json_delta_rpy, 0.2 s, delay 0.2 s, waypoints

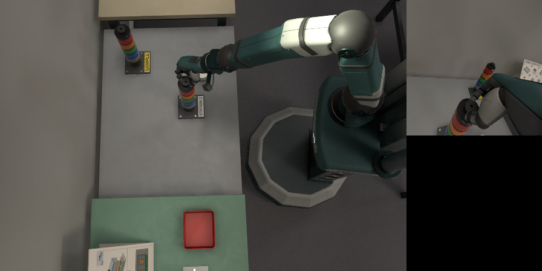R 595 -41 290, 15 27 -95, 87 -50 0, 13, tips 10 26 124, 16 62 125, 7 45 62. Base. Camera 482 402 1478, 3 -22 -98, -99 -11 0

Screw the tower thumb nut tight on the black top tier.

{"arm": {"position": {"x": -0.5, "y": -1.8, "z": -0.4}, "rotation": {"roll": 0.0, "pitch": 0.1, "yaw": 0.0}, "grip": 0.00, "thumb": {"thumb_x": 16.0, "thumb_y": 40.0, "thumb_z": -18.0}, "index": {"index_x": 7.0, "index_y": -35.0, "index_z": -19.0}, "middle": {"middle_x": 0.0, "middle_y": 0.0, "middle_z": -0.1}}}
